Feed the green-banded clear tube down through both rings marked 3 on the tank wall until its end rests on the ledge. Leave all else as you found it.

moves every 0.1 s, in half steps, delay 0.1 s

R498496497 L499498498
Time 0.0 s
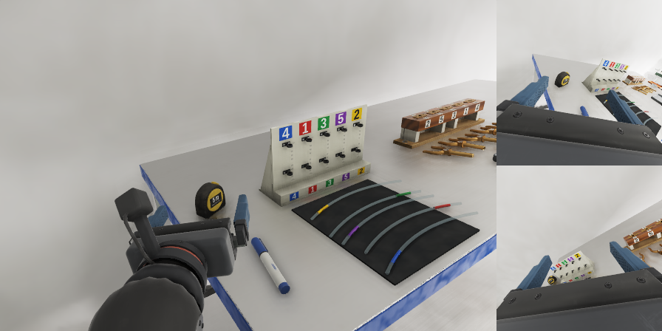C525 R636514398440507580576537553110e761592336 L477561346506507600599488494110e465663225

Le484490486
Le458470463
Le440454446
Le436448444
R501498497 Le438444447
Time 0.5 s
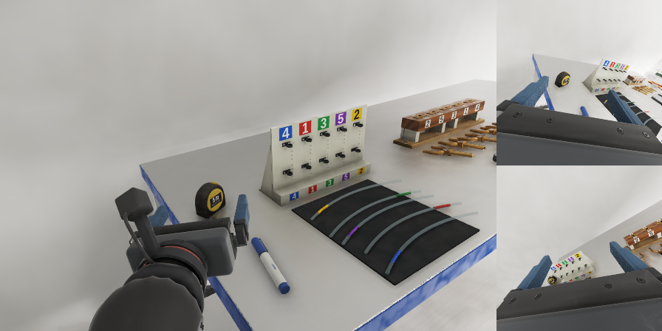C525 R636514398440507580576537553110e761592336 L477561346506507600599488495110e458657218

Le441440448
Le446438452
Le448436452
L500498496e451434456
Le453432459
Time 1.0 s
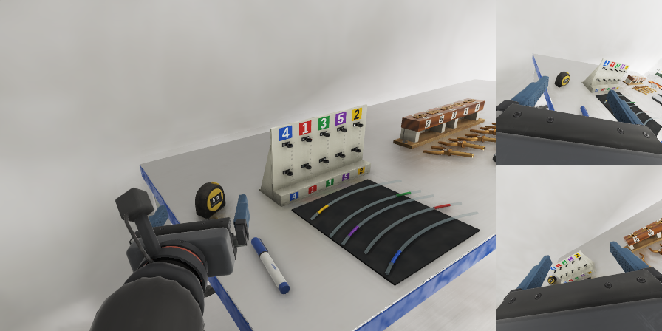C525 R636514398440507580576537553110e761592336 L477561346506507600599488495110e443641203

Le458432463
Le461430465
Le464430469
Le467432471
Le471434476
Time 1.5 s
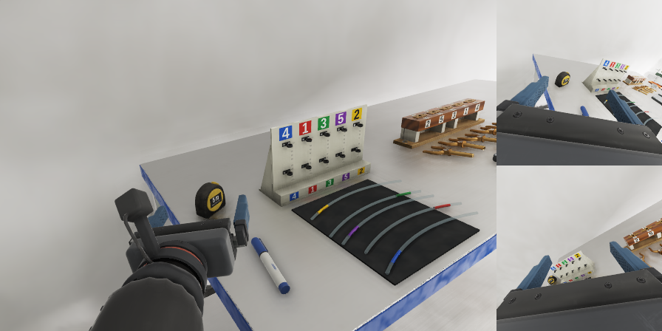C525 R636514398440507580576537553110e761592336 L477561346506507600599488495110e431623193

R501496497 Le474436478
Le477440482
Le480440484
Le483444487
Le484446486
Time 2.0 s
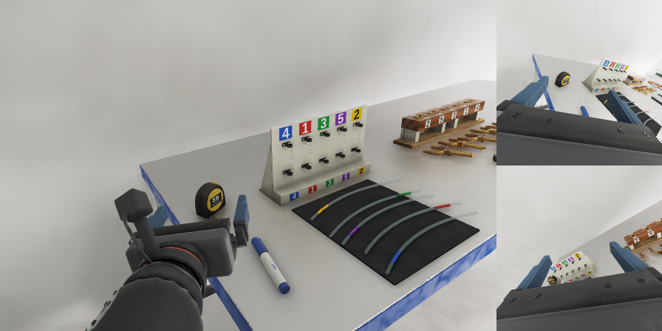C525 R636514398440507580576537553110e761592336 L477561346506507600599488495110e425605186

Le487450491
Le490458495
hold
hold
hold
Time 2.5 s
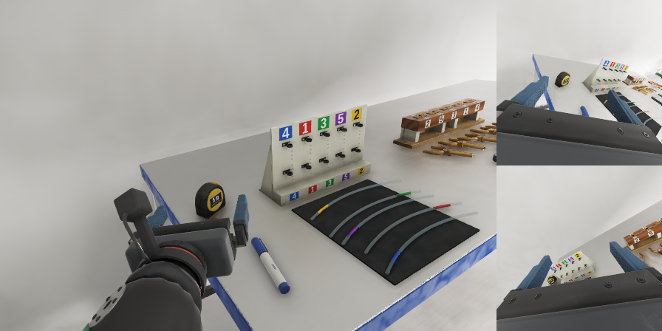C525 R636514398440507580576537553110e761592336 L477561346506507600599488495110e422593182

L522498512497506502489
L545500526493514507479
L567502543487522513500e500522590
L585504552484528515489e502522612
L595508556481530515500e504510623
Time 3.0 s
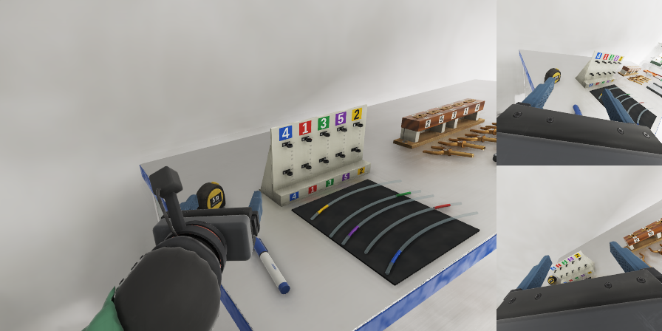C525 R636514398440507580576537553110e761592336 L488562353517515597598493483080e421595192

L594510554481530515490e508500621
L593514553482530516500e514500619
L590518552482530516489e518498619
L593522553482532516500e525498622
L590524552481530515489e531498620
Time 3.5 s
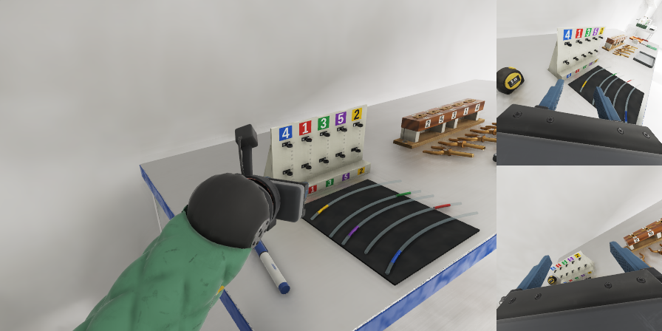C525 R636514398440507580576537553110e761592336 L512567369540535585590502457057e424596224

L587526551482528513500e536498617
L590530552482530516489e543496620
L590536552482530516500e549496618
L586536550482530513490
L583540549482530513500
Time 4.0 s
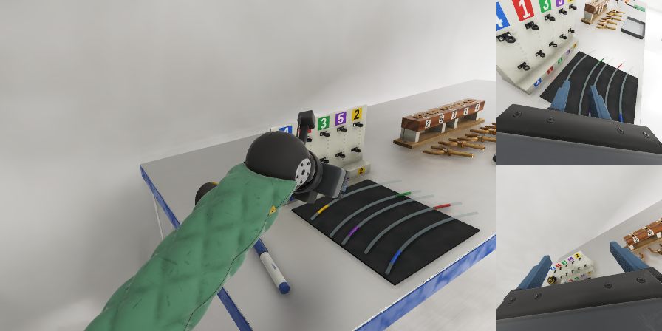C525 R636514399440507580576538553110e761592336 L536576384554554564575504434026e433594255

L583540549482528516500
L573538541485524514500
L559530534488520510500
L541524524491516508500
L527514516494510506500
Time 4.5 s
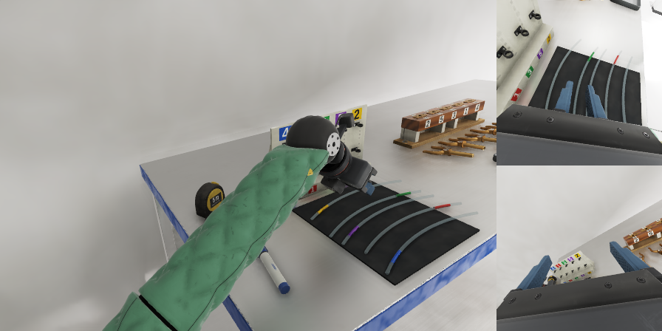C525 R636514398440507580576538553110e761592336 L555586396559569542557501418025e447593279

L513506506497504502500
L506500501498502501500
L500498500
hold
hold
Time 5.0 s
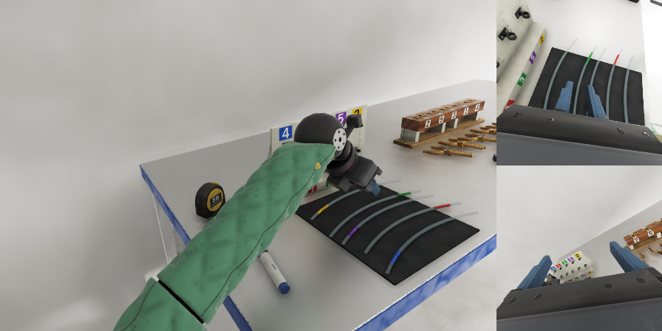C525 R636514398440507580576537553110e761592336 L559588398559571538554500416025e451592284

hold
hold
hold
L497494495
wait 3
L501510497
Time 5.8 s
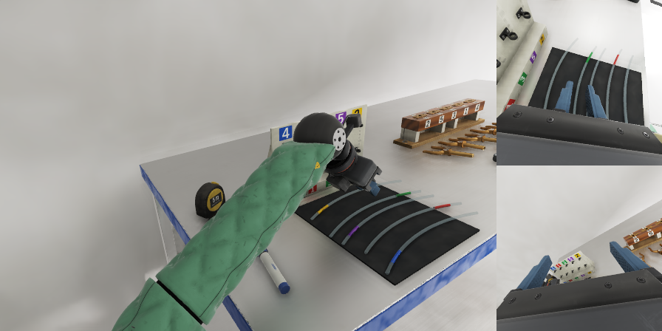C525 R636514398440507580576538553110e761592336 L558588397559571538554500416025e451592284

L501524497
L500534496
L500532496
L500528496
L501518497
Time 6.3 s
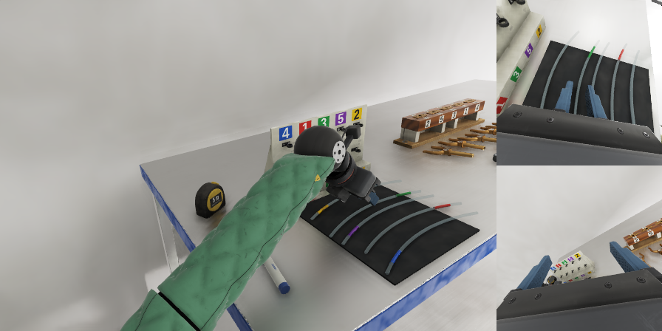C525 R636514398440507580576538553110e761592336 L558594397559571538554500416025e451595283

L499506498
hold
L499496498502500499475
hold
hold
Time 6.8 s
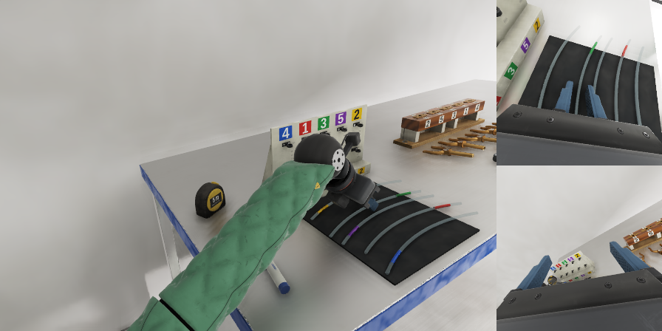C525 R636514398440507580576538553110e761592336 L558597397560571538554500416025e451597282

hold
hold
L501488497
L501476497
L499456498
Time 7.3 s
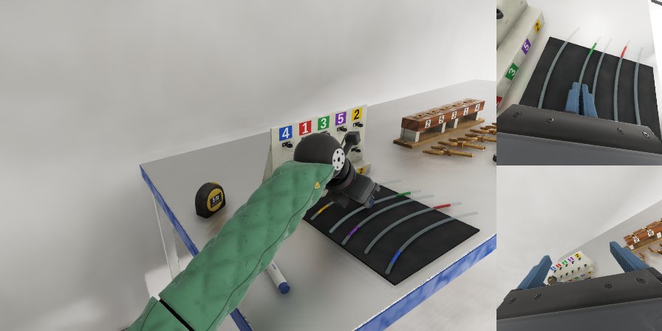C525 R636514398440507580576538553110e761592336 L558596397560570538554500416004e451597282

L498442497
L500442496
L499454498
L499474498
L498490497
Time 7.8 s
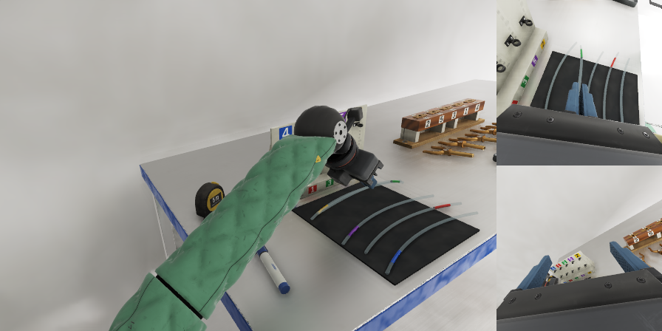C525 R636514398440507580576538553110e761592336 L558584397560570539554500416004e451590285

hold
hold
hold
hold
hold
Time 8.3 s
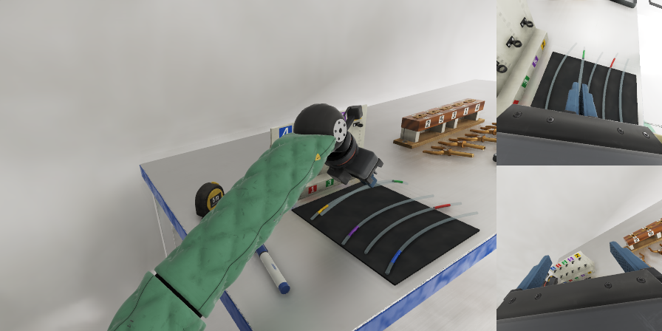C525 R636514398440507580576538553110e761592336 L558583397560570538554500416004e451590285

hold
hold
hold
hold
hold
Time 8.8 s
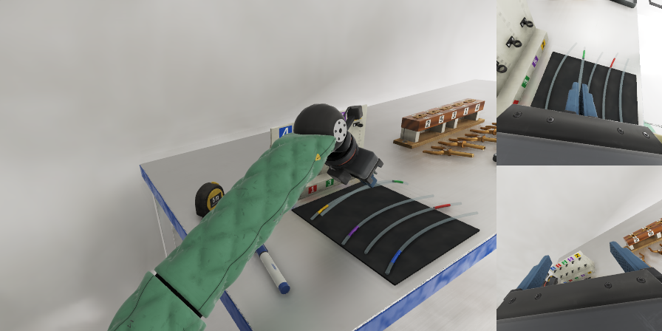C525 R636514398440507580576538553110e761592336 L558584397560570538554500416004e451590285

hold
hold
hold
hold
hold
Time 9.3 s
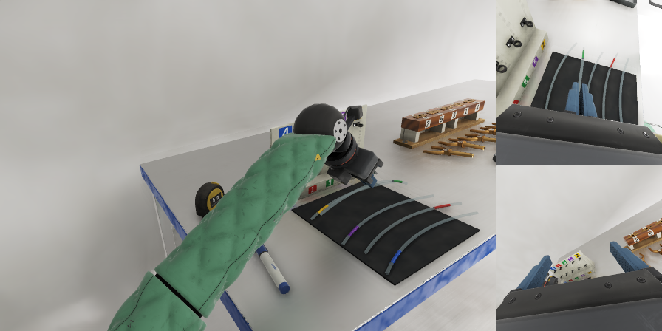C525 R636514398440507580576538553110e761592336 L558584397560570538554500416004e451590285

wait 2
L501486497502510503506
L501474497504518507500
L502460499506526510500
L502452499508532512500
L500448500509536514500
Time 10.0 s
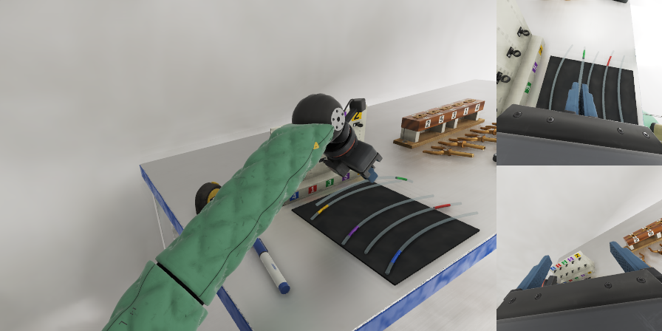C525 R636514398440507580576538553110e761592336 L559579397561572533544505410005e453587287

L497448499509536514500
L497450499509536514500
L498450501509536514500
L497450502509534514500
L498450504510536515500
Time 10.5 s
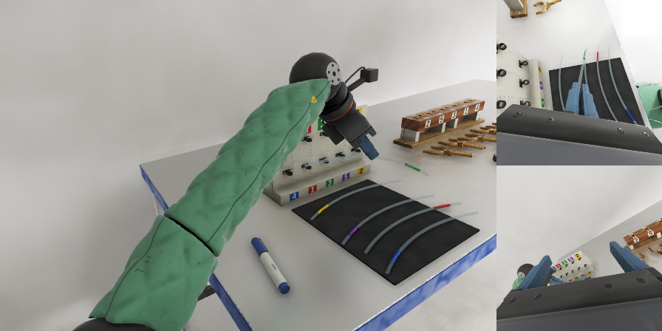C525 R636514398440507580576538553110e761592336 L558567398560578519511515402005e458577295

L495450503511536514500
L496452505510534512500
L493450507510534512500
L494452506511536514500
L493454507511534514500
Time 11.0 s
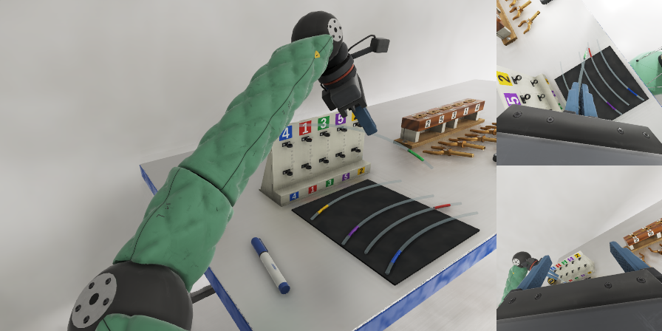C525 R636514398440507580576537553110e761592336 L557554400554584507477523406005e465566303

L492454510511534514500
L490452511511536514500
L490454511511534514500e531434518
L490454514512532516500e530422514
L488450515513532518500e531412508
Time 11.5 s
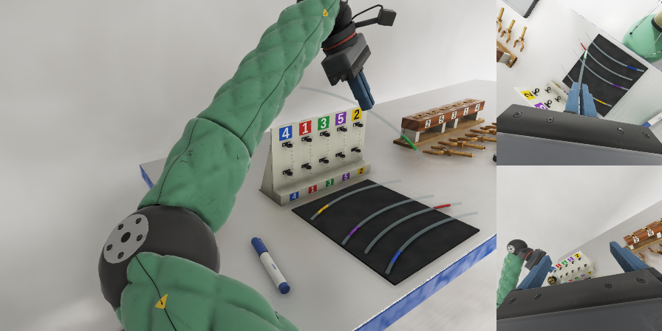C525 R636514399440507580576538553110e761592336 L555543403544590500445527421005e472552308

L486458519515532519500e533418507
L485456521515532519500e533418503
L482458523516528521500e535424504
L479458527517526523500e541436505
L477462531519522523500
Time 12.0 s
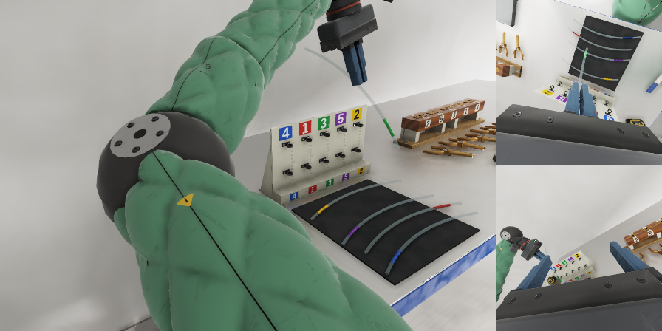C525 R636514398440507580576538553110e761592336 L552532409528596501420523444005e479529308

L478466536522518527500
L472472539524510530500
L472476542525504532500
L472482539523498528500
L473488536521492525500
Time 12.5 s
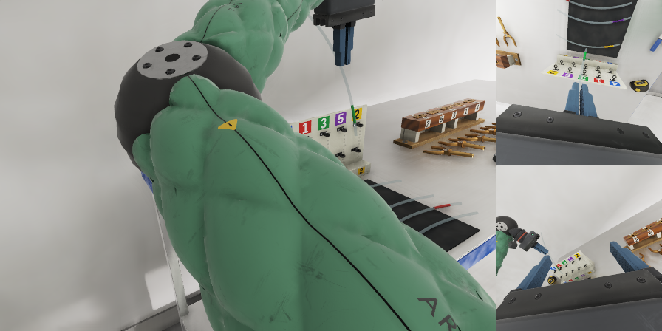C525 R636514398440507580576538553110e761592336 L545524420504599516409510459005e486516308

L479492530518488521500
L483498522515488516500
L487498513511490510500
L491498508507492507500
L495498503505494504500
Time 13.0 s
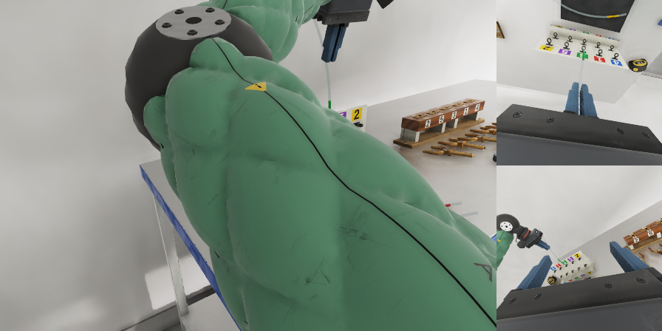C525 R636514398440507580576538553110e761592337 L540523428485594529412501453005e488512307

L497498499
hold
hold
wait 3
L501498497
hold
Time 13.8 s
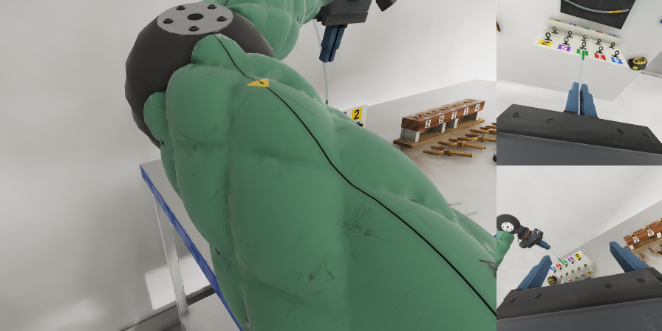C525 R636514398440507580576538553110e761592336 L539523428482594531413500450005e488511307

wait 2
L500496496
hold
L500496493
L502498492
L502498492
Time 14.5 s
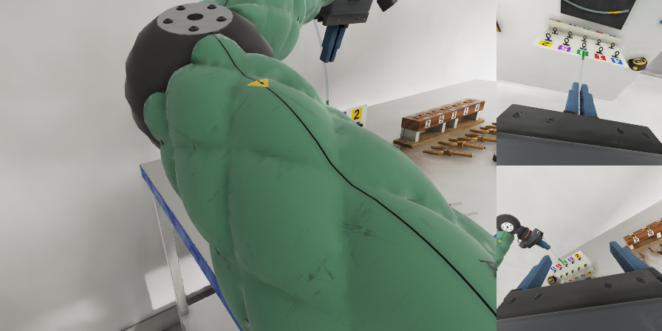C525 R636514398440507580576538553110e761592337 L540523428482593531413500450005e488511307

L500500493
L498500494
L498502494
L498508494
L500514496
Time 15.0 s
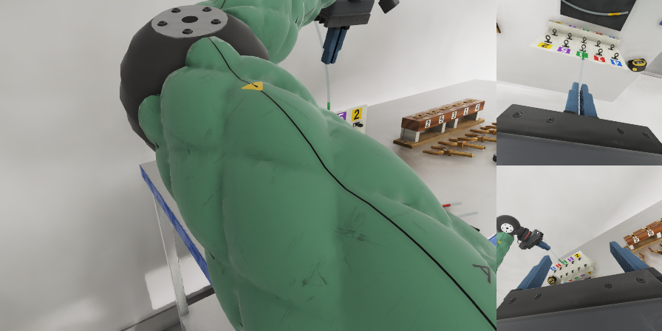C525 R636514398440507580576538553110e761592337 L540524427482594531413500450005e488512307

L498516497
L499518498
L497524499
L495532503497500499500
L495540503496500498500
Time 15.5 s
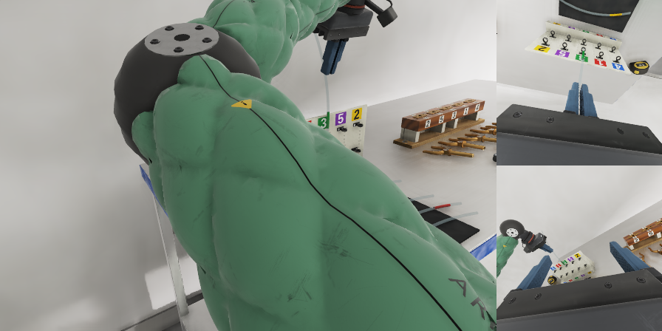C525 R636514398440507580576538553110e761592336 L540530427482594531413500450005e486514307

L497542502496500498500
L497534499
L498522497499500498500
L498512497
hold
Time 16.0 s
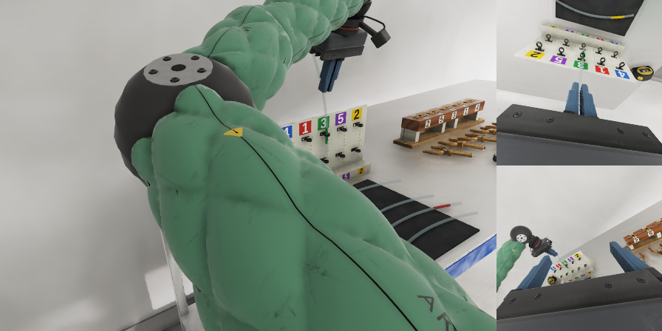C525 R636514398440507580576538553110e761592336 L539540428484595528413500450005e484519308

hold
hold
L501502497
L501508497
L500512496
L500514496
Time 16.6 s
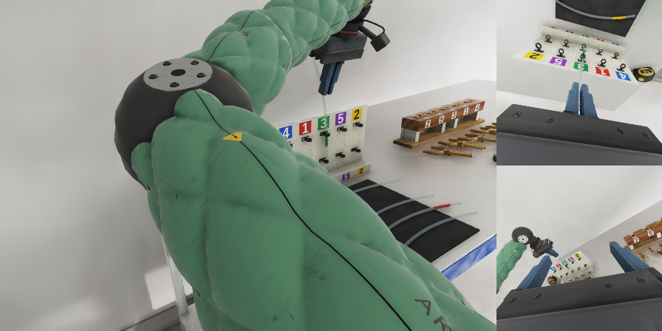C525 R636514398440507580576538553110e761592336 L539541429484595528413500450005e484521308

L500516496
L500518496
L502522492504500502500
L503524486508500505500
L503526486510500505500
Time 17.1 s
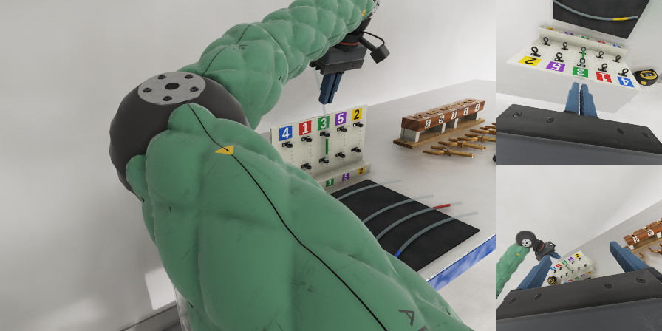C525 R636514398440507580576538553110e761592336 L540547428483594529413500450005e482523308

L502524489509500504500
L504520491507500503500
L501512494504500502500
L500504496
hold
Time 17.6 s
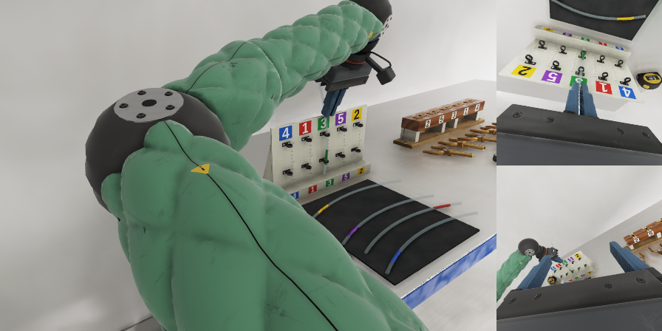C525 R636514398440507580576538553110e761592336 L541553426480591535413500450005e478525306

hold
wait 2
L501496497500500500525
hold
hold
L498498497
